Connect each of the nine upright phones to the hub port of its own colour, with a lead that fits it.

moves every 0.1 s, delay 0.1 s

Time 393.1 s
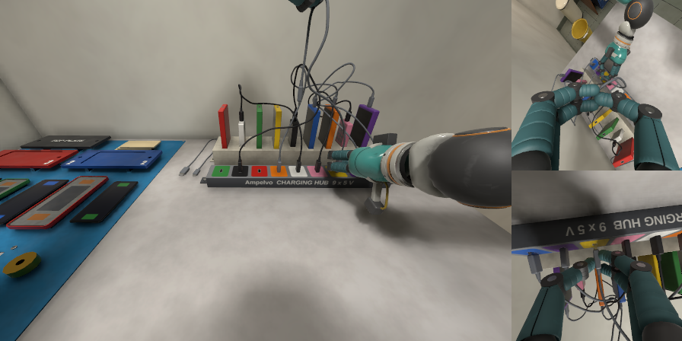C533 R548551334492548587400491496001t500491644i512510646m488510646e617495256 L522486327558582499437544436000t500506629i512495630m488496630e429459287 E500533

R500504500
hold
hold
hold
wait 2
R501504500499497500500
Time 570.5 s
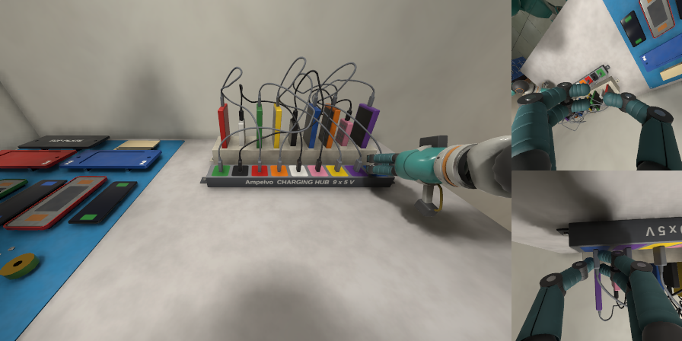C533 R570553334499550587400500499001t500490644i512509645m488509646e625482251 L449474316526597500426520564016t500517629i512484630m488484630e388450267 E500533

hold
R500500500500500500500
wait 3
Rt500530481i500477488m500476487
Rt500513494i500490496m500489496
Rt500499500i500501500m500501500
Rt500498500i500502500m500502500
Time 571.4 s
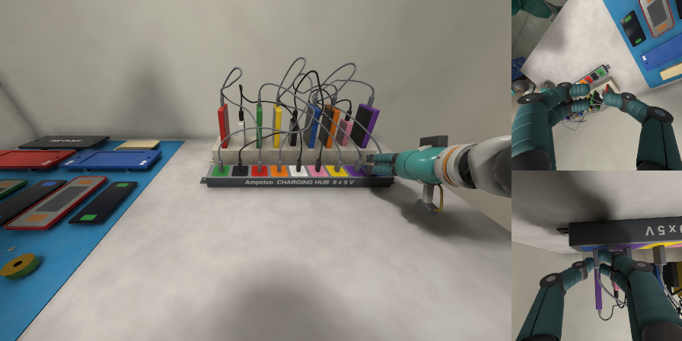C533 R570553334499550587400500499003t500489645i512509646m488509647e625482251 L449474316526597500426520564016t500517629i512484630m488484630e388450267 E500533

Rt500498500i500503500m500503500
Rt500497500i500503500m500503500
Rt500492500i500507500m500508500
Rt500493500
Ri500505501
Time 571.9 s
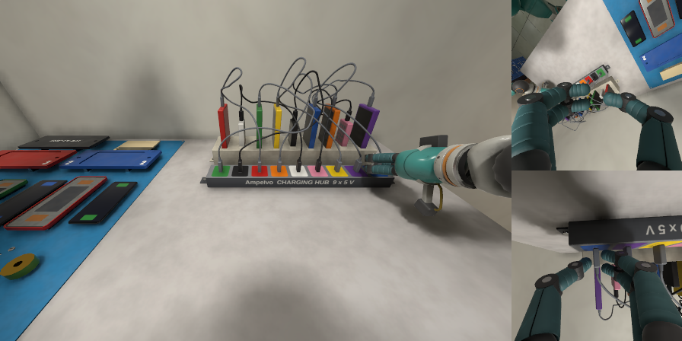C533 R570553334499550587400500499016t500482645i512516646m488516647e625482251 L449474316526597500426520564016t500517629i512484630m488484630e388450267 E500533

Ri500503501m500503500
hold
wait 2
R500497493
R501492484
R505480474
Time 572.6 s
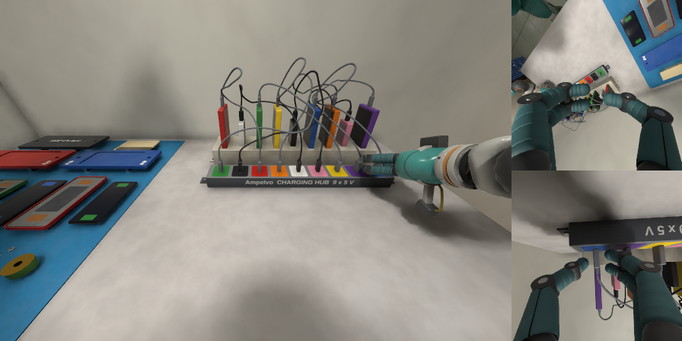C533 R570552333499550587400500499023t500480645i512519647m488520647e625482250 L449474316526597500426520564016t500517629i512484630m488484630e388450267 E500533

R509467467499499500500
R515455468497496499500
R522449473496493499500
R527448479494489499500
R530449484492487499500
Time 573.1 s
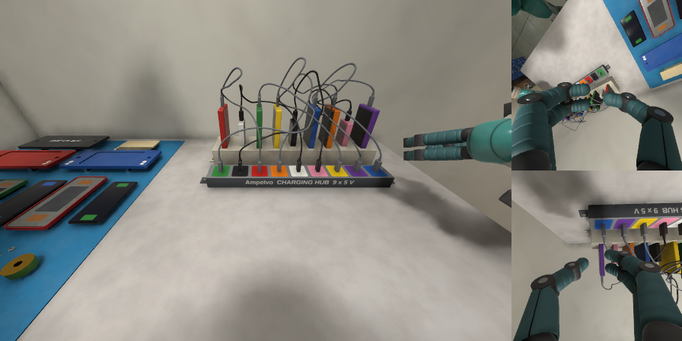C533 R577533318495553585400501494023t500480645i512519647m488520647e635464234 L449474316526597500426520564016t500517629i512484630m488484630e388450267 E500533

R526456489493488499500
R518467493496491500500
R514476496497493500500
R514479496497494499500
R514479496497494499500
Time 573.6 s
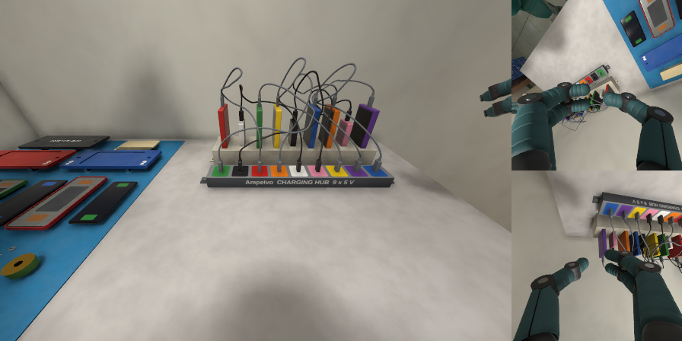C533 R589513312481561577403501475023t500479645i512519647m488520647e636444210 L449474316526597500426520564016t500517629i512484630m488484630e388450267 E500533

R513480496497494500500
R511482496497494500500
R506489497
hold
R499500500
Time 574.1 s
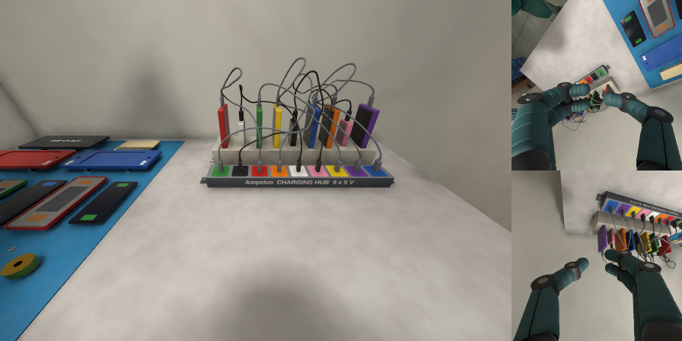C533 R595503310474564572406500466023t500479645i512519647m488520647e634439202 L449474316526597500426520564016t500517629i512484630m488484630e388450267 E500533

hold
hold
hold
hold
hold
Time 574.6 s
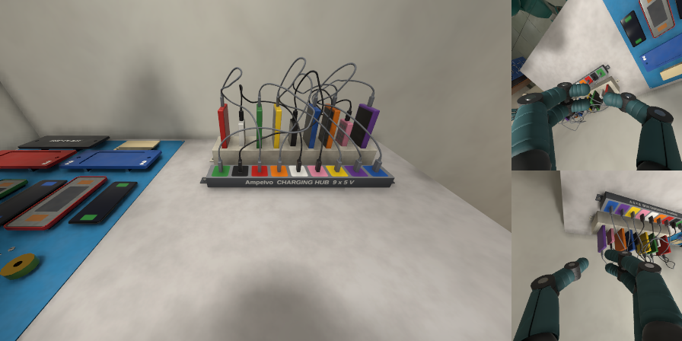C533 R594503310474564572406500466023t500479645i512519647m488520647e634439202 L449474316526597500426520564016t500517629i512484630m488484630e388450267 E500533

R500501500
hold
hold
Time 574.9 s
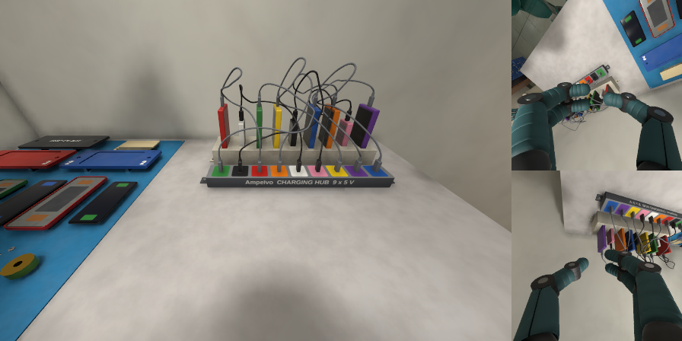C533 R594503310474564572406500466023t500479645i512519647m488520647e634439202 L449474316526597500426520564016t500517629i512484630m488484630e388450267 E500533

hold
hold
hold
hold
hold
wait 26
done
